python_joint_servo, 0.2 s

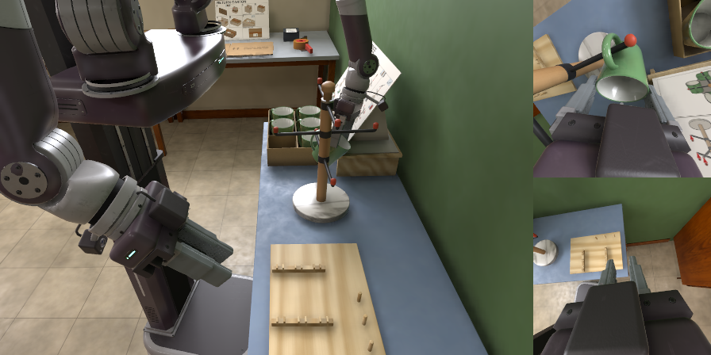R joints 71 27 36 108 -94 -45 12, 312 -440 352, 68 18 -71, 25 -97 0, 26. L joints 10 80 -9 91 17 33 135, 442 218 175, -21 -20 -96, 30 92 -25, 86. Torso joints 930. Base. Camera 446 -699 686, -20 79 -58, 97 22 -4
right.servo_j([1.242, 0.477, 0.629, 1.886, -1.644, -0.777, 0.203])
right.gripper.move(0.026)
left.servo_j([0.175, 1.403, -0.150, 1.580, 0.302, 0.572, 2.360])
left.gripper.move(0.086)
torso.move(0.930)
base.move(0.000, 0.000, 0.000)

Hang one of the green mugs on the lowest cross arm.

right.servo_j([1.242, 0.478, 0.629, 1.886, -1.645, -0.778, 0.203])
left.servo_j([0.181, 1.498, -0.164, 1.458, 0.296, 0.686, 2.492])
left.gripper.move(0.060)
